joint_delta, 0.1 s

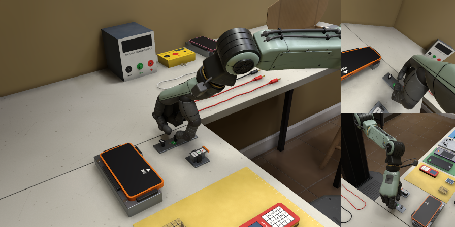R joints 15 12 84 -28 -68 62, 626 -220 20, 16 4 -99, 35 -94 2, 5, tips 22 39 128, 24 73 131, 8 52 90, -14 48 80. Torso joints 738. Camera 893 336 461, -36 -77 -52, -89 46 -6

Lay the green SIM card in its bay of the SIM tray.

R496505474492515519499t500500500i500500500m500500500r500500501
